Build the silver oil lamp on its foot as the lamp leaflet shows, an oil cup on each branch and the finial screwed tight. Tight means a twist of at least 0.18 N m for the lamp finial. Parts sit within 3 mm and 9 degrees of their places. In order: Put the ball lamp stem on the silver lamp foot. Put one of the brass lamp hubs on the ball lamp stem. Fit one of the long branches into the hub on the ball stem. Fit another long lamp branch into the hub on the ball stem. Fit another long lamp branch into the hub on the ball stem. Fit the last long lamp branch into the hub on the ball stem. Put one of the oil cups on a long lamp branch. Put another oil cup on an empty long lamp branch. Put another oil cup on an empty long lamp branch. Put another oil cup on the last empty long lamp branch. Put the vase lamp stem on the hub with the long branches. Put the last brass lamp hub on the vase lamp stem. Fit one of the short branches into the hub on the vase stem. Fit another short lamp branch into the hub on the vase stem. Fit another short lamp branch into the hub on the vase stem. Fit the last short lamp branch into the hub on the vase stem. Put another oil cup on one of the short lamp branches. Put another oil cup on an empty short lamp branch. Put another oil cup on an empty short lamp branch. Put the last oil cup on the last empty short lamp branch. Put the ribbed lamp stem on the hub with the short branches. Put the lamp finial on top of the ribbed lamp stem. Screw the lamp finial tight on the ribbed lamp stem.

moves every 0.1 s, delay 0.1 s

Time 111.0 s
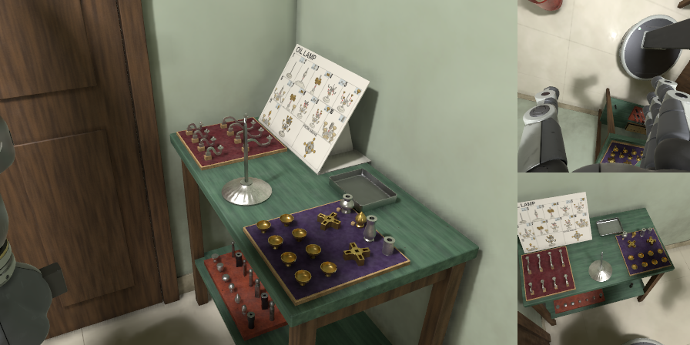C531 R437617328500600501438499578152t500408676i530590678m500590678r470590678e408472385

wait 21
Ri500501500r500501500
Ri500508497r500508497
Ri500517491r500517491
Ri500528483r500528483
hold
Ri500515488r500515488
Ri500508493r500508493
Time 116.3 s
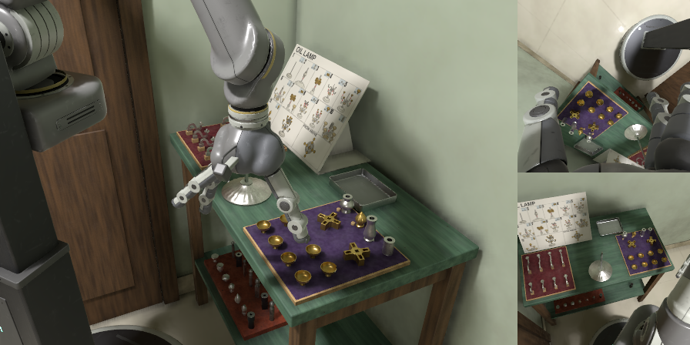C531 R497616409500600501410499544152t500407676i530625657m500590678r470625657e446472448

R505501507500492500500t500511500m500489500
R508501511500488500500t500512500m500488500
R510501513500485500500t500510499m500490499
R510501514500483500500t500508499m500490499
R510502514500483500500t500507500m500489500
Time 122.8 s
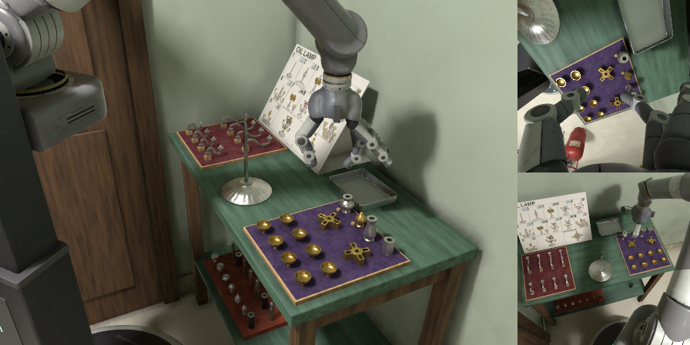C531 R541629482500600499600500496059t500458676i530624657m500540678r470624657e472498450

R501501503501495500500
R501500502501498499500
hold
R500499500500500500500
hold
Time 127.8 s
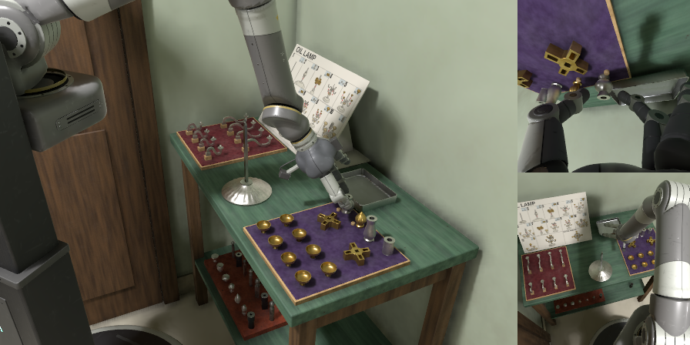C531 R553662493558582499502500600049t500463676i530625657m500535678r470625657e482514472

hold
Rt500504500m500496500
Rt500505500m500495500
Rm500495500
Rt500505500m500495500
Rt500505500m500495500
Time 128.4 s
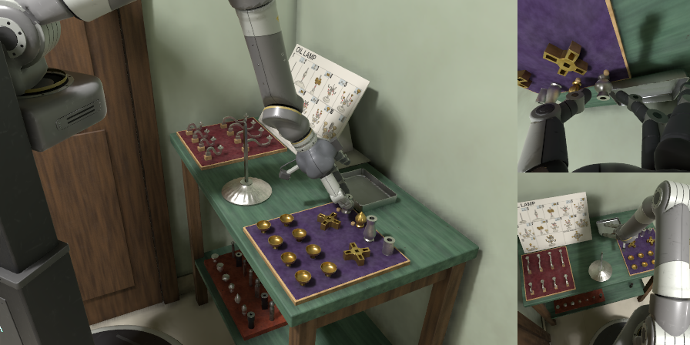C531 R553662493558582499502500600041t500467676i530625657m500531678r470625657e482515472

Rt500505500m500495500
Rt500505500m500495500
Rt500505500m500495500
Rt500505500m500495500
Rt500504500m500495500
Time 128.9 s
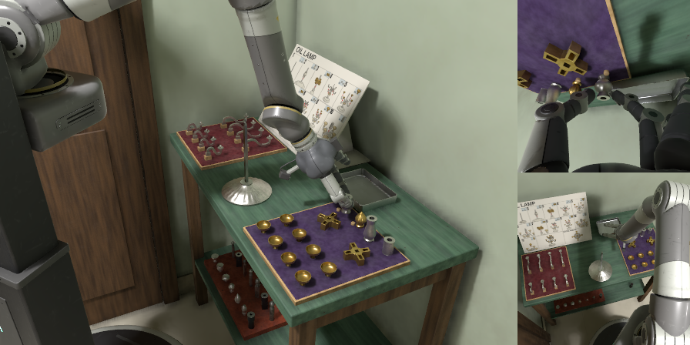C531 R553662493558582499502500600027t500474676i530625657m500524678r470625657e482515472

Rt500504500m500495500
Rt500504500m500495500
Rt500502499m500496498
Rt500507497i500494505m500488495r500494505
Rt500512495i500493506m500481492r500493506
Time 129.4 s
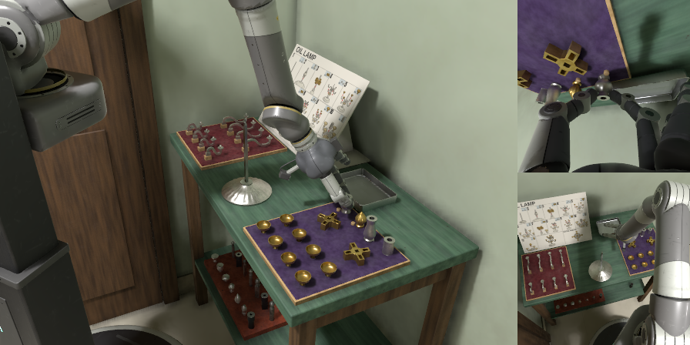C531 R553662493558582499502500600019t500477676i530624657m500519678r470624657e482515472

Rt500513495i500492506m500481492r500492506
Ri500492506m500481492r500492506
Ri500492506r500492506
Ri500492505r500492505
Ri500492505r500492505
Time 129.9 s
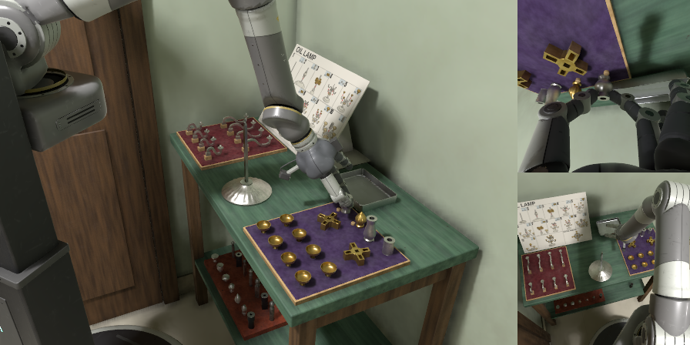C531 R553662493558582499502500600016t500478675i530612667m500518677r470612667e482515472

Ri500492505r500492505
R499498500i500492505r500492505
R499492500i500492504r500492504
R499484500i500493503r500493503
R499475501i500495502r500495502
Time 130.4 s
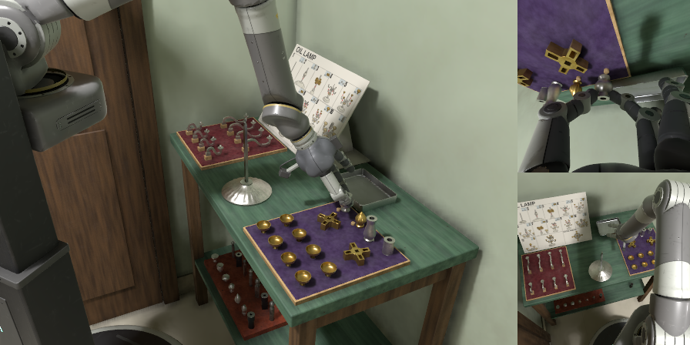C531 R553660493558582499502500600016t500478675i530599674m500518677r470599674e481513472

R497468502
R491466504e482470510
R486468506
R484468507
R483468506
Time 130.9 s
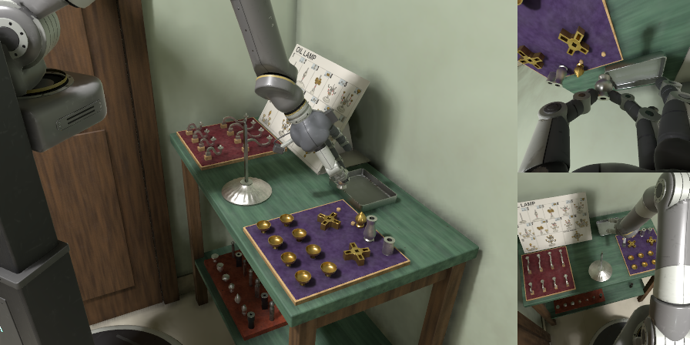C531 R548641495558581499502499600016t500478675i530596675m500518677r470596675e471496475

R483469506
R483470507
R483470508
R483470507i500498501r500498501
R482472508
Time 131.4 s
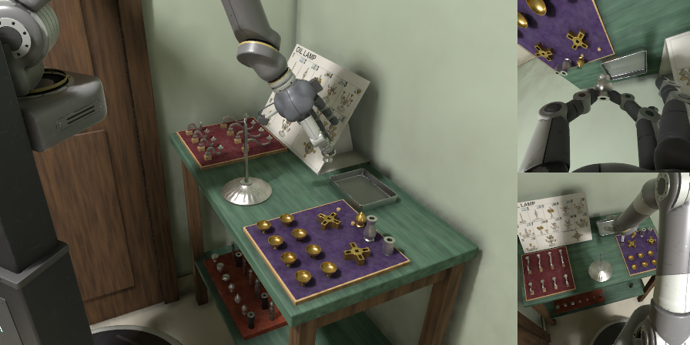C531 R539626499558581499502499600016t500478675i530596675m500518677r470596675e460483478

R479475509
R477478511
R475480512
R474480512
R473479512
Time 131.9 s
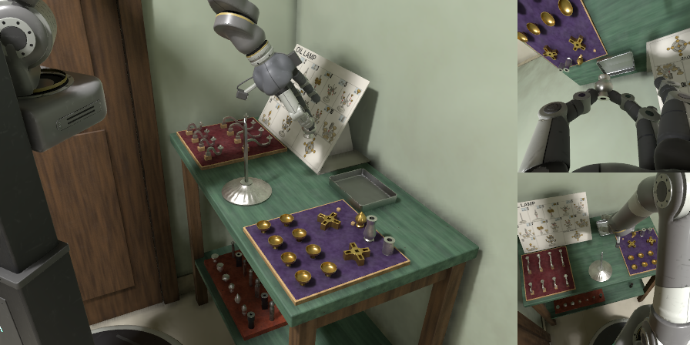C531 R527613504558582499502499600016t500478675i530594676m500518677r470594676e445472481

R473479512
R473481512
R472488513
R470495514
R468499515
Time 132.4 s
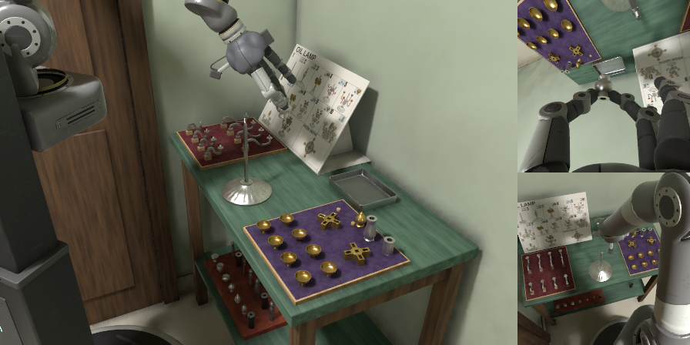C531 R510604512558582499502499600016t500478675i530594676m500518677r470594676e428463483

R467500516
R467501515
R469502514
R473502512
R478502509
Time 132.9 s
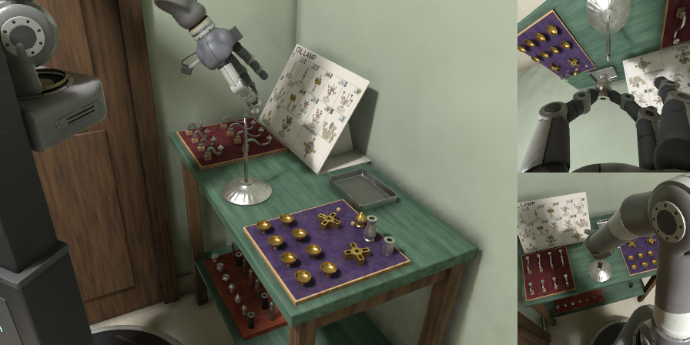C531 R494604520558581499502499600016t500478675i530594676m500518677r470594676e423461485

R487506504
R496508501
R500506500
R500502500
hold
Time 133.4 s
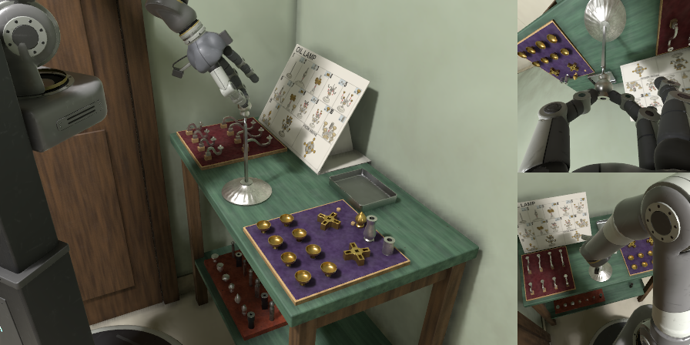C531 R489607521558582499502500600016t500478675i530594676m500518677r470594676e423462487

hold
hold
R500501499499500499500
R500502499
R500504499499500499500
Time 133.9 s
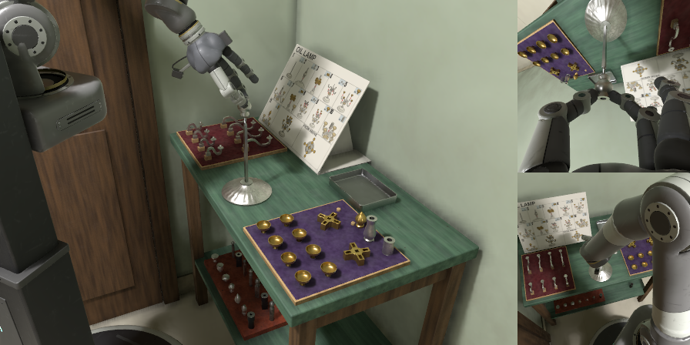C531 R489607521558581498502500600016t500478675i530594676m500518677r470594676e423462487

R501505498498500498500
R500506499
R499506499
R500505500
R500505499
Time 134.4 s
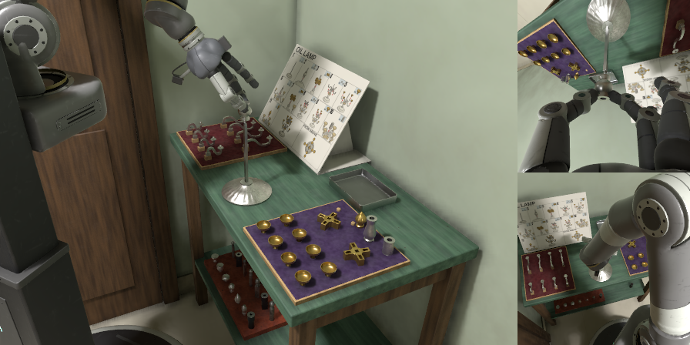C531 R489610521560580497502502600016t500478675i530594676m500518677r470594676e427464490

R500505500
R500504500
R500503501
R499502500
R499501500
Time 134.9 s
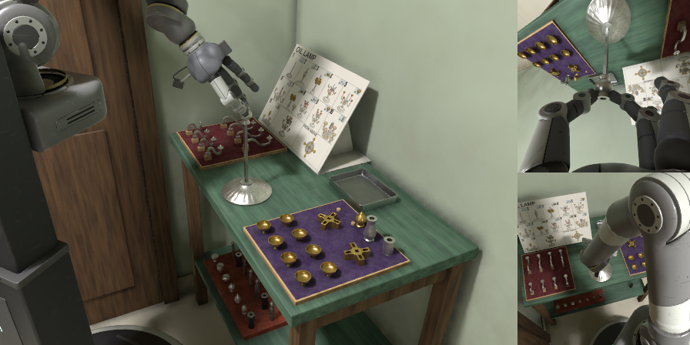C531 R489613521560580497502502600016t500478675i530594676m500518677r470594676e429466492

hold
R500500500
hold
R500500500
hold
R500500501
R500501501
R500501500
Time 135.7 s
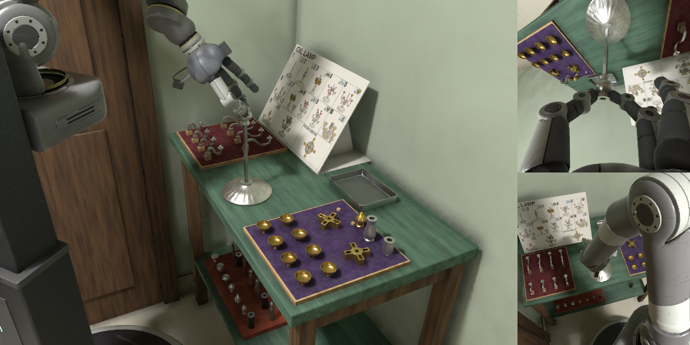C531 R489613521560580497502502600016t500478675i530594676m500518677r470594676e429466492

R500501500
R500502499
R500504500
R500505500
R500505500
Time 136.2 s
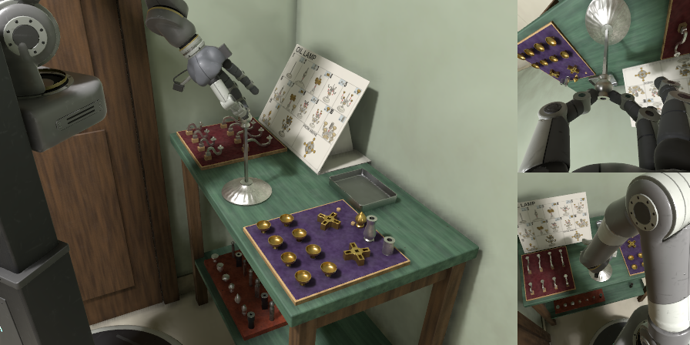C531 R489615521560580497502502600016t500478675i530594676m500518677r470594676e430467493

R500505500
R500505500
R500505500
R500503500
R500501500
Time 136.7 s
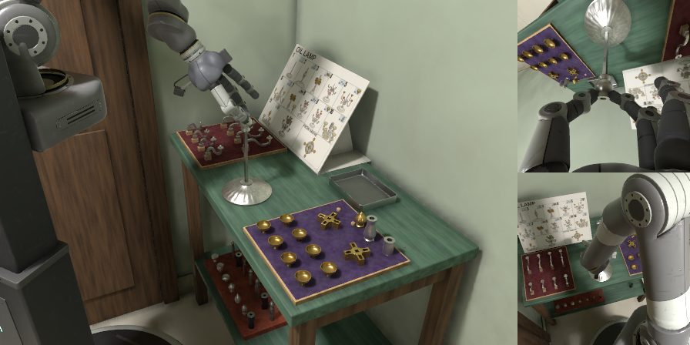C531 R489618521560580497502502600016t500478675i530594676m500518677r470594676e433469495

hold
hold
R499501500
R499503500
R500505500
R500505500
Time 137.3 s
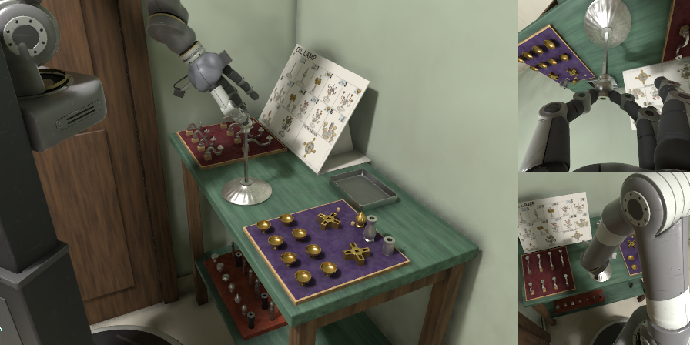C531 R489619521560580497502502600016t500478675i530594676m500518677r470594676e434469496

R500505500
R499505500
R499505500
R500504500
R500504500
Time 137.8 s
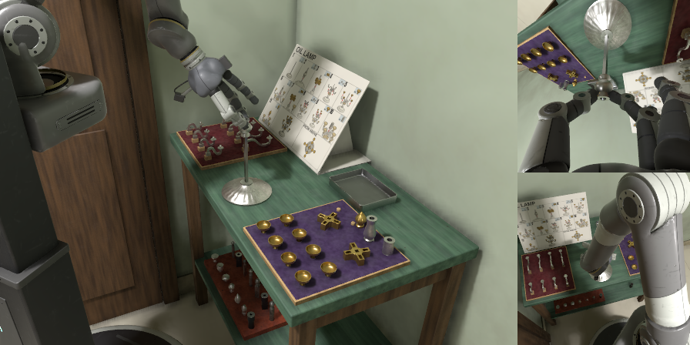C531 R489622521560580497502502600016t500478675i530594676m500518677r470594676e437472497

R500505500
R500505500
R500505500
R500505500
R500506500
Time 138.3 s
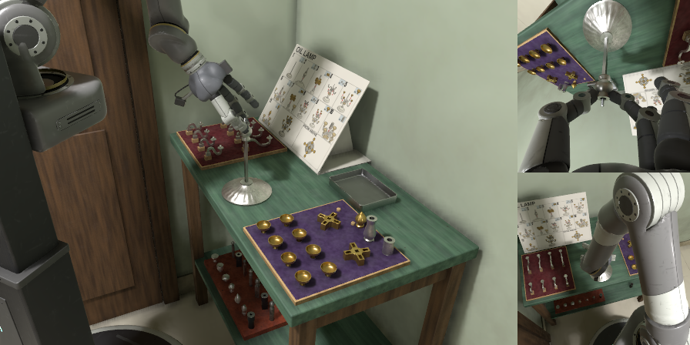C531 R489625521560580497502502600016t500478675i530594676m500518677r470594676e439474499

R499506499
R499506499
R500506500
R500506500
R500505499
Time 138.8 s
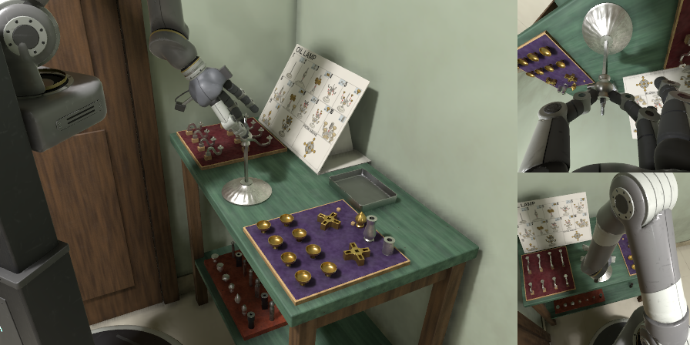C531 R489628521560580497502502600016t500478675i530594676m500518677r470594676e442477501

R500505500
R500506500
R500506500
R500505500
R500505500
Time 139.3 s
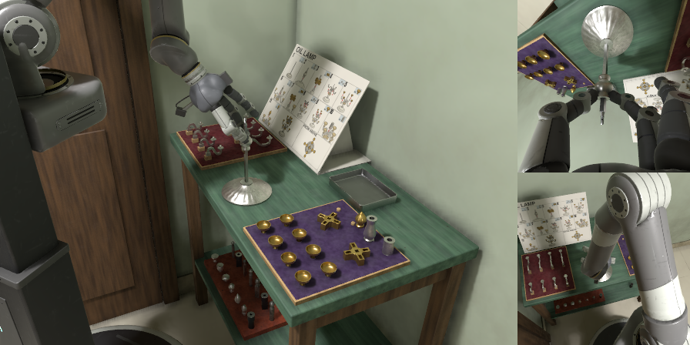C531 R489632521560580497502502600016t500478675i530594676m500518677r470594676e445480503

R499505500
R499505500
R500505500
R500505500
R500505500
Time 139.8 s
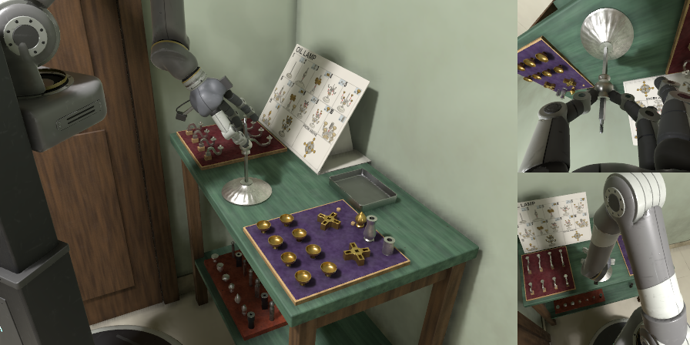C531 R489634521560580497502502600016t500478675i530594676m500518677r470594676e447482504

R500505501
R500505501
R500505501
R500505501
R500505500
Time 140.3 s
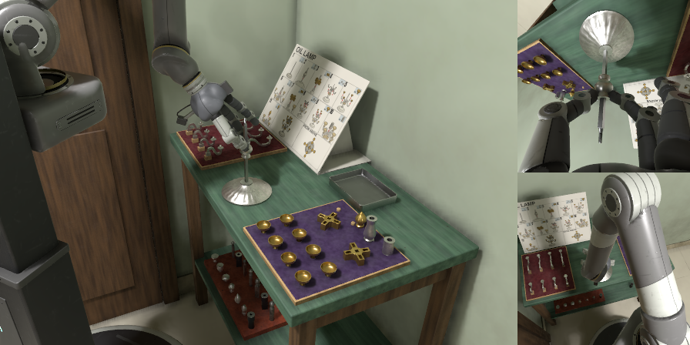C531 R489638521560580497502502600016t500478675i530594676m500518677r470594676e449485506

R500505500
R500505500
R500505500
R500506500
R500506500
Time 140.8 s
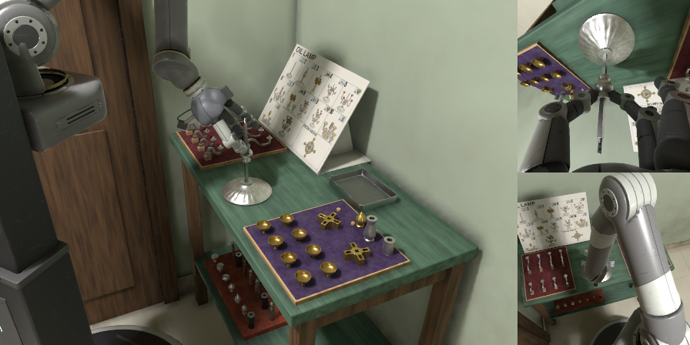C531 R489641521560580497502502600016t500478675i530594676m500518677r470594676e451488507

R500505500
R500505499
R500505499
R500505500
R499505500
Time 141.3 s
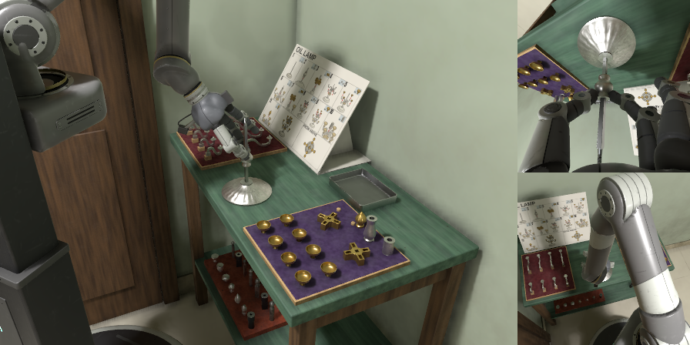C531 R489644521560580497502502600016t500478675i530594676m500518677r470594676e454491509

R499505500
R500505500
R500505500
R499505500
R499505500
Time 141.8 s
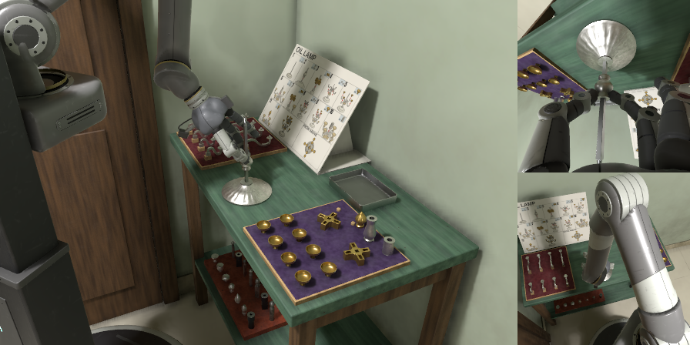C531 R489647521560580497502502600016t500478675i530594676m500518677r470594676e455494510

R500505500
R500505500
R500506500
R499506500
R499505500
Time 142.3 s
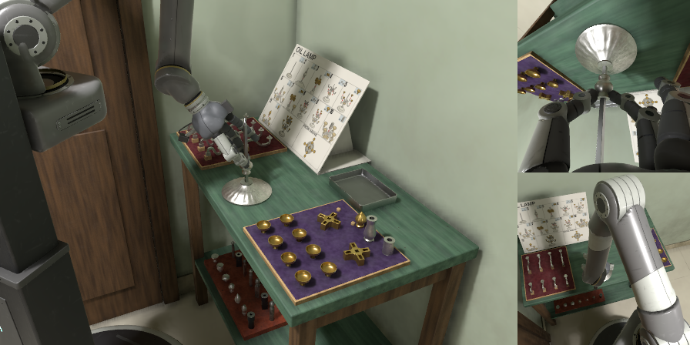C531 R489650521560580497502502600016t500478675i530594676m500518677r470594676e457497511

R500505500
R500505500
R500505500
R500505500
R500505500
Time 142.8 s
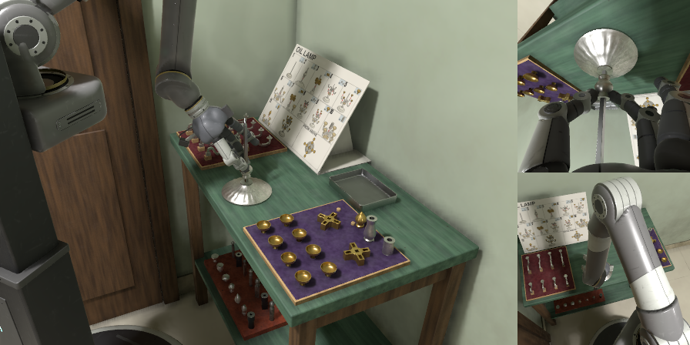C531 R489653521560580497502502600016t500478675i530594676m500518677r470594676e459500513

R500505500
R499505500
R499505500
R500505500
R499505500
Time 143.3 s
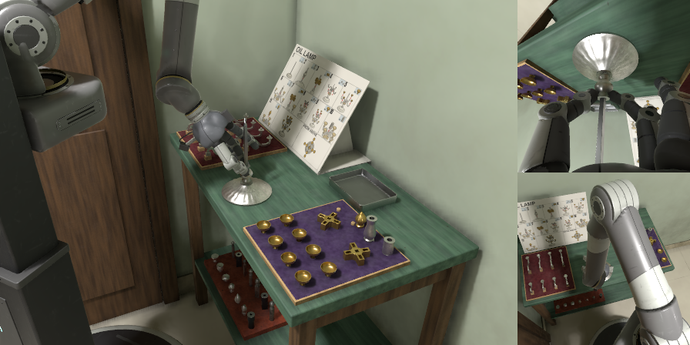C531 R489656521560580497502502600016t500478675i530594676m500518677r470594676e460503514

R499503500
R500499500
hold
hold
hold
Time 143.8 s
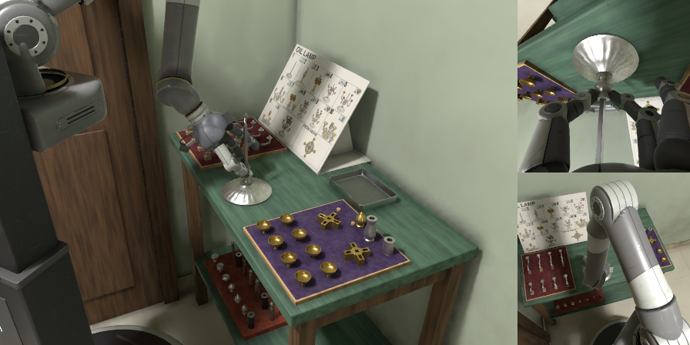C531 R489657521560580497502502600016t500478675i530594676m500518677r470594676e461504514

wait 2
Rt500508497m500489496
Rt500501500m500498500
Rt500499500m500501500
Rt500497500m500502500
Rt500496500m500503500
Rt500494500i500506497m500507500r500506497
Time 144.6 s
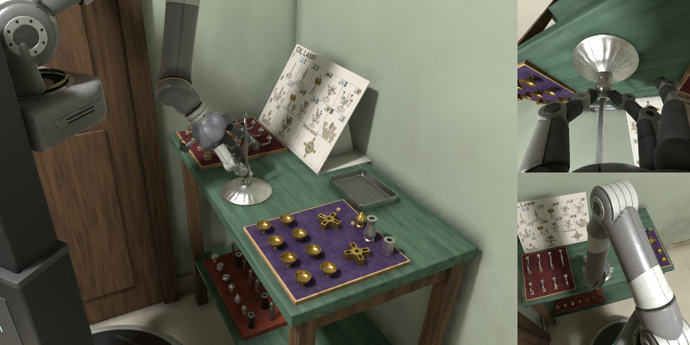C531 R489657521560580497502502600020t500476675i530594676m500520678r470594676e460504514

Rt500490500i500516491m500511500r500516491
Ri500517491r500517491
Ri500516490m500506500r500516490
Ri500513490r500513491
Ri500512491r500512491
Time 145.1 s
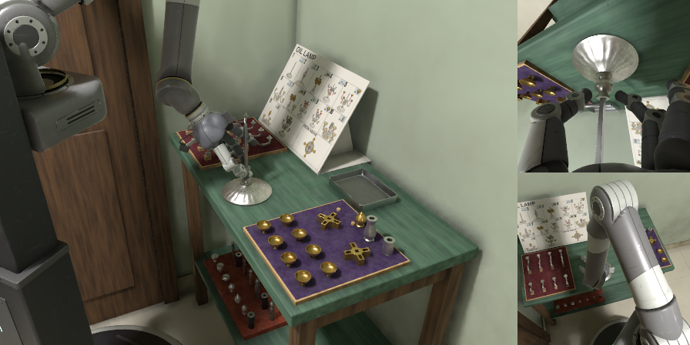C531 R489657521560580497502502600042t500466675i530614665m500532678r470614665e460504514

hold
Ri500504497r500504496
Ri500501499
Rr500502498
R498498500
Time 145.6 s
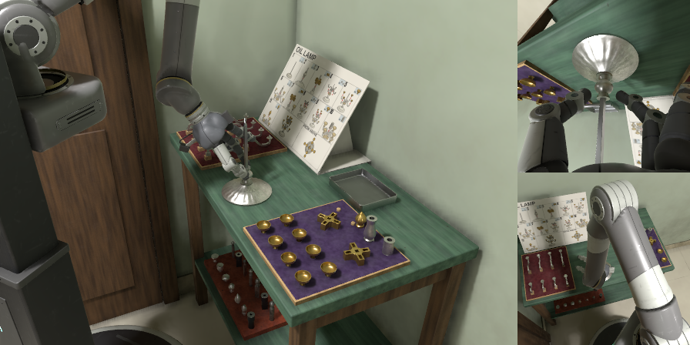C531 R489657521560580497502502600043t500466675i530624658m500532678r470621660e460504514

R494491499i500502498
R489482498
R487471498500500501500i500503497
R488463498500500502500
R495458498501499504500
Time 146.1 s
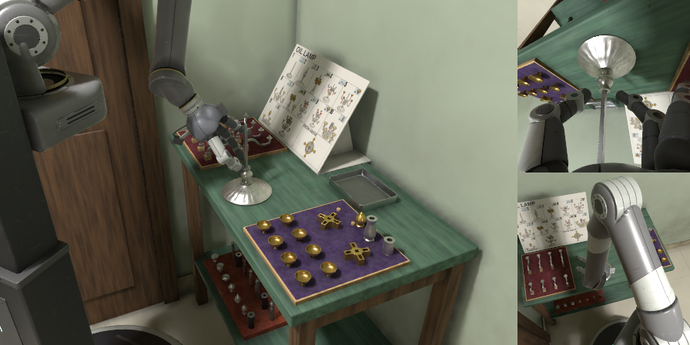C531 R485649521559580497502502600043t500466675i530622659m500532678r470623659e456496512

R500457498501499505500
R501456497501499505500
R502456498500499505500
R503457496500499505500
R507459493501499504500
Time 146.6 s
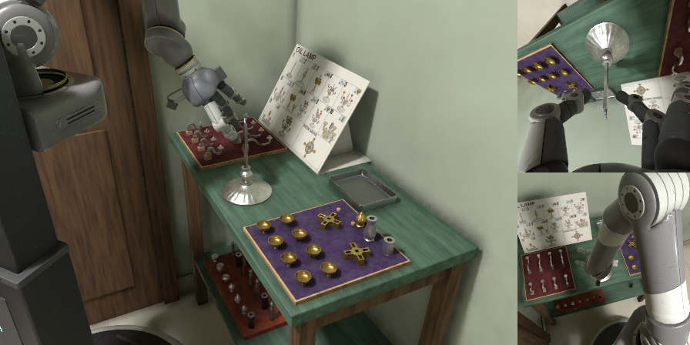C531 R484625519553585500500501600043t500466675i530622659m500532678r470623659e438472495

R514464487501498504500
R521471483500497503500
R526478479500498502500
R529487476500498502500
R531496473500498501500
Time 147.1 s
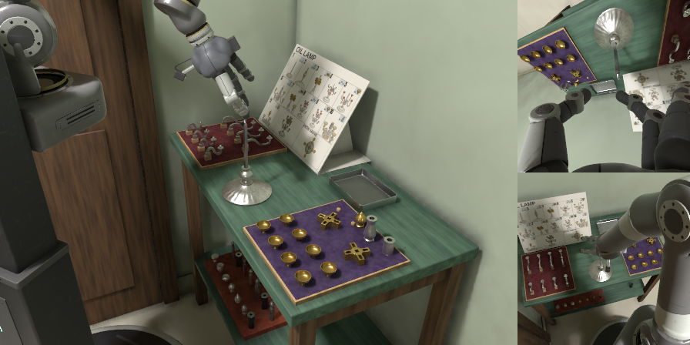C531 R493607510547588503495499600043t500466675i530622659m500532678r470623658e422460480

R534503472500498500500
R535506473500498500500
R534508475500498500500
R530513478500498499500
R527519480
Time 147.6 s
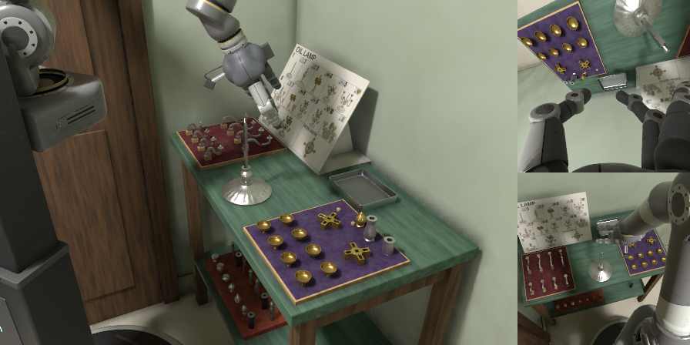C531 R510609497546589505491499600043t500466675i530622659m500532678r470623658e431463477

R524524483500499499500
R522529486
R523533487500499500500
R523534488
R523534489500499499500
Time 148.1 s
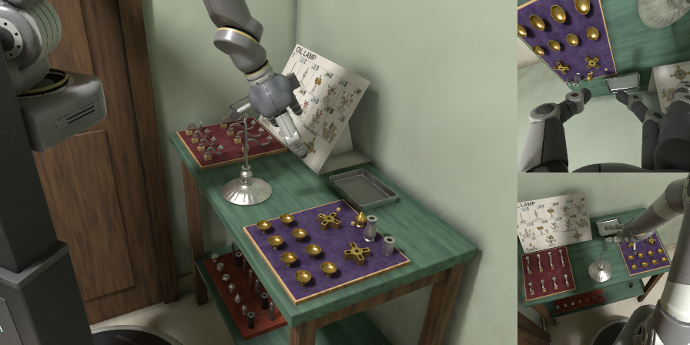C531 R523624488546589505489500599043t500466675i530622659m500532678r470623658e452475465

R522533489500498499500
R521534487
R520536488501499499500
R516538491
R511537494
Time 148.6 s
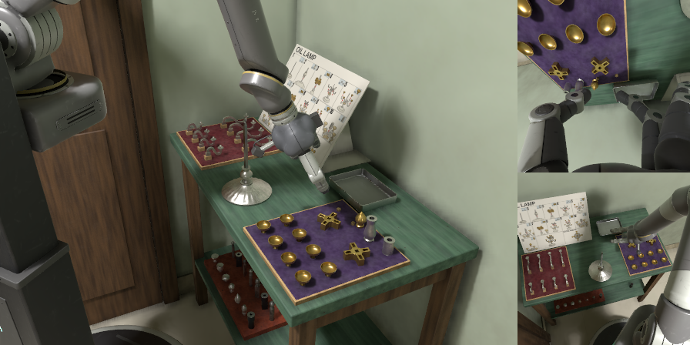C531 R535644481546589506487500599043t500466675i530622659m500532678r470623658e469493454

R506534498
R504528500e514529487
R503520501e509521491
R502512501e505513495
R500505501e502506497
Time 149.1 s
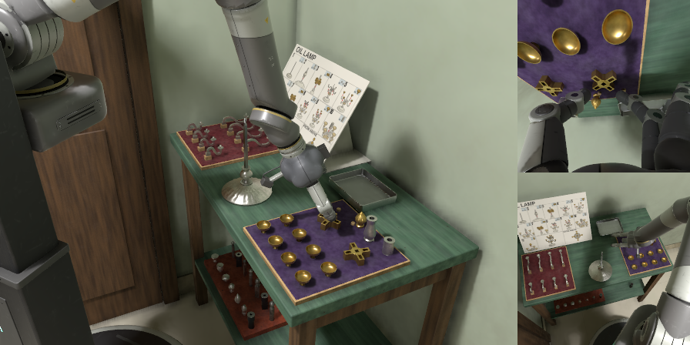C531 R540660479546588507486500599043t500466675i530622659m500532678r470623658e478509447

Re501501499
hold
hold
hold
R500500500
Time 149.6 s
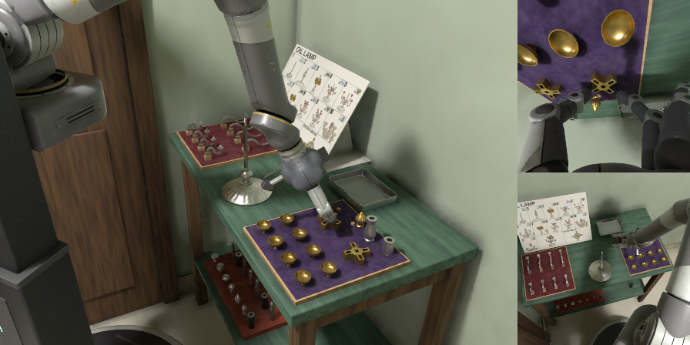C531 R540662479547588507486500599043t500466675i530622659m500532678r470623658e478511447

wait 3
R501502500
R501504501
R502506501
R502507501
R501508500500499500500
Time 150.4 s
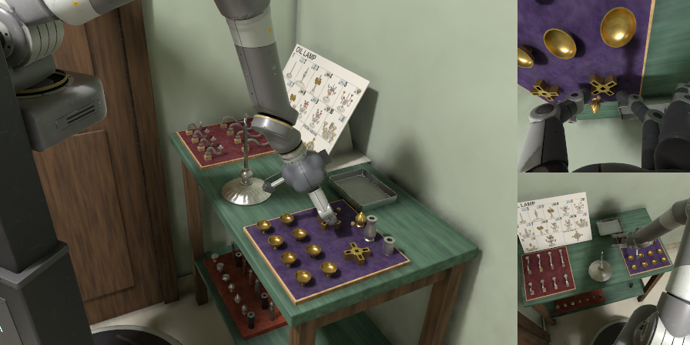C531 R541664479547588507486499599043t500466675i530622659m500532678r470623658e479512447

R501507500
R502506499
R502506500
R501504500
R500503501
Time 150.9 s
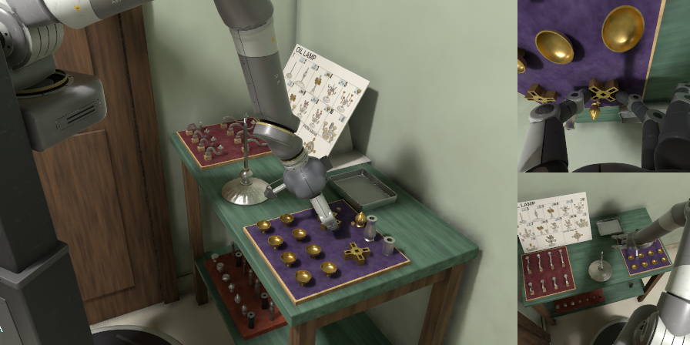C531 R541668479546588507486499599043t500466675i530622659m500532678r470623658e481516446

hold
hold
hold
Rt500503500i500502498m500496500r500502498
Rt500511500m500488500
Rm500488500
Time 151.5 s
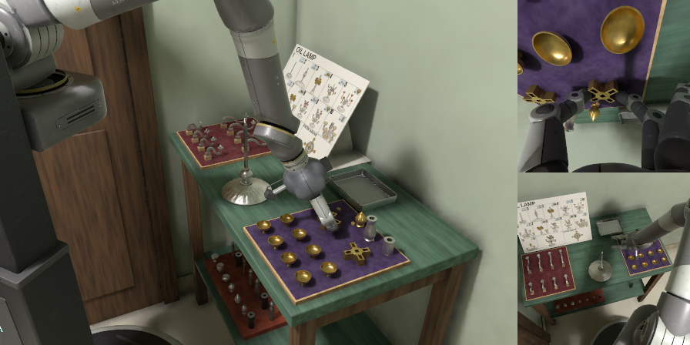C531 R542668479547588507486499599040t500467675i530622660m500530678r470623659e481517446

Rt500511501i500503497m500489500r500502498
Rt500499500m500499499
Rt500504498i500502498m500491496r500501499
Rt500509496i500498501m500483493r500497502
Rt500507497i500494505m500488496r500493506
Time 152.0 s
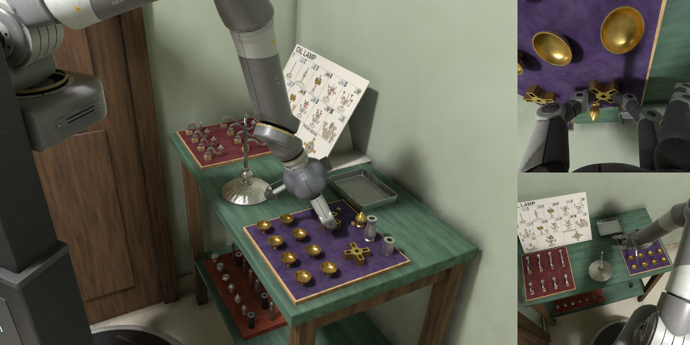C531 R542668480547588507486499599024t500474676i530620661m500521678r470621660e481517446

Rt500505498i500493505m500491497r500492506
Ri500495504r500494504
Ri500496503r500495503
Ri500494504r500494504
Ri500497502m500492497r500493504
R500498500
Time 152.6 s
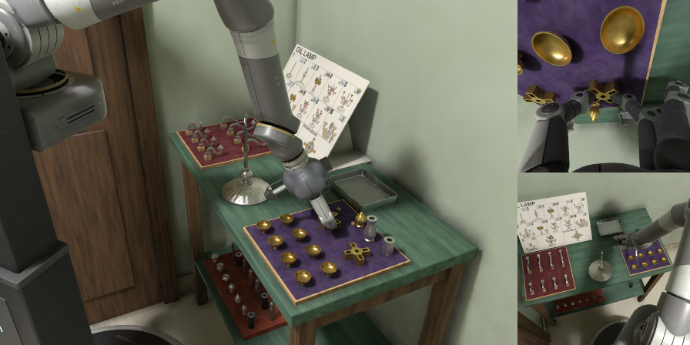C531 R542668479547588507486499599023t500474675i530608670m500521677r470607670e481517446

R500491500i500499501r500495502
R500483501i500498501r500495502
R498474502i500499501r500495503
R496467503499501500500t500506498m500491497r500494503
R494464506499502500500t500508498i500499500m500488496
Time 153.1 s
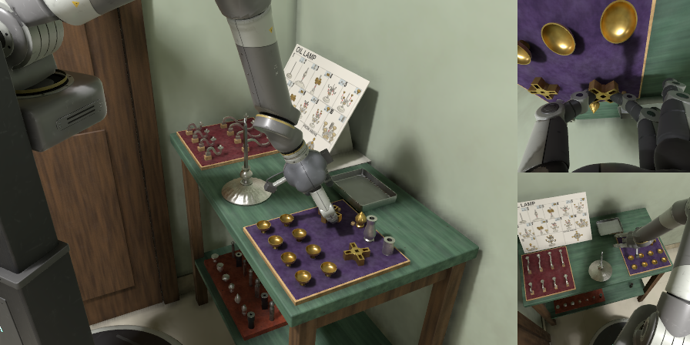C531 R541661480547588507486499599023t500474675i530606671m500521677r470599674e479511447

R491465509500503500500t500509497i500500499m500486495r500498500
R489466509500504500500t500511497i500499500m500484494r500499500
R489466508500505501500t500512496i500495502m500481493
R488467509500504501500t500513495i500493504m500479491
R488468509500504500500i500493504
